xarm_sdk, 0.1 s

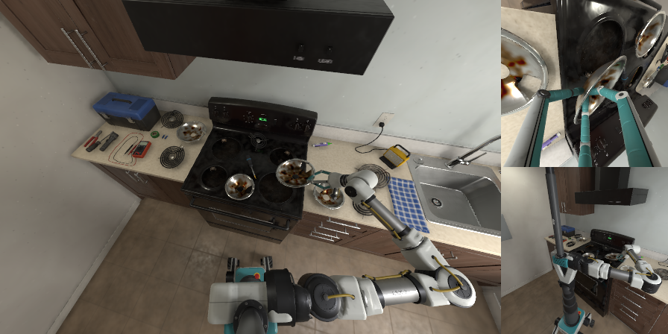R 532 -353 127, 45 46 -77, 54 54 64, 0, tips 0 -7 199, 4 5 199, -4 5 199. Base. Head -1 56. Camera 74 -14 958, 56 -1 -83, -2 -100 -1
arm.set_servo_cartesian([532.2, -352.8, 126.6, 140.0, -0.2, 135.1])
arm.set_gripper_position(0)
arm.move_thumb(0.0, -6.6, 198.8)
arm.move_index(4.1, 4.5, 199.1)
arm.move_middle(-4.0, 4.7, 198.7)
base.move(0.0, 0.0, 0.0)
head.move(-1.2, 56.0)

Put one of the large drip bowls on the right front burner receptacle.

arm.set_servo_cartesian([514.0, -274.5, 118.7, 138.9, -0.5, 143.6])
arm.set_gripper_position(78)
arm.move_thumb(0.0, 9.9, 192.6)
arm.move_index(-14.8, -9.0, 189.1)
arm.move_middle(13.8, -8.0, 188.7)
head.move(-1.3, 56.0)
